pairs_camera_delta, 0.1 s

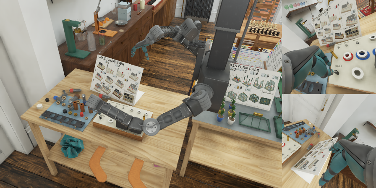R -7 -267 1513, -3 77 63, -94 -24 25, 96, tips 15 -12 123, 21 106 124, 4 106 125, -13 107 122. L -278 117 1410, -3 73 68, 16 67 -72, 4, tips 15 -33 124, 16 -61 125, 7 -43 74, -10 -40 66. Base. Camera 1936, 3 -77 -63

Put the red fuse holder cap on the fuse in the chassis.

R: position x=+0 y=+0 z=+0 | L: position x=+1 y=-9 z=-7 rotation rx=+0.0 ry=+0.1 rz=+0.0 grip=+1 thumb thumb_x=+0 thumb_y=+0 thumb_z=+0 index index_x=-1 index_y=+1 index_z=+0 middle middle_x=+0 middle_y=+0 middle_z=+0 ring ring_x=+0 ring_y=+0 ring_z=+0
